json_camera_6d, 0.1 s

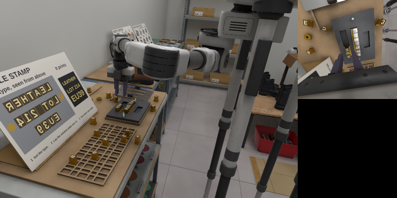R -128 -30 982, -6 91 42, 96 16 -21, 27. Base. Camera 502, 6 -91 -42
{"arm": {"position": [-0.128, -0.030, 0.982], "rotation": [0.260, -0.390, 0.884, 0.964, 0.159, -0.213], "gripper": 0.027}, "base": [0.000, 0.000, 0.000]}

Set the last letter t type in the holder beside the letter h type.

{"arm": {"position": [-0.128, -0.030, 0.981], "rotation": [0.260, -0.390, 0.883, 0.964, 0.159, -0.213], "gripper": 0.027}, "base": [0.000, 0.013, -0.001]}
